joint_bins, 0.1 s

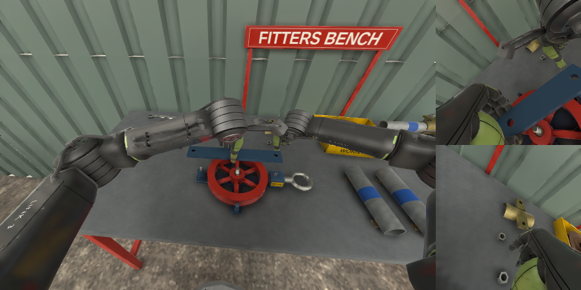R joints 90 56 -96 102 -128 73 -101, 552 -304 41, -1 1 -100, 91 -42 -1, 53, tips 15 0 124, 15 94 125, 6 43 74, -10 40 66, -21 39 59. L joints 84 4 -73 100 48 -97 73, 457 -106 137, 2 -2 -100, -97 24 -2, 38, tips 15 -22 124, 21 -75 125, 4 -74 126, -12 -74 122, -28 -71 109. Torso joints 379. Base. Head -7 42. Camera 107 -13 494, 74 -9 -67, -12 -99 0

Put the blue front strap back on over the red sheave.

128 128 128 128 128 128 128 142 128 128 128 128 128 128 128 128 128 128 128 128 128 128 128 125 127 125 128 125 129 130 62 128 128 128 128 128 128 128 128 128 128 128 128 128 128 128 128 128 128 128 128 128
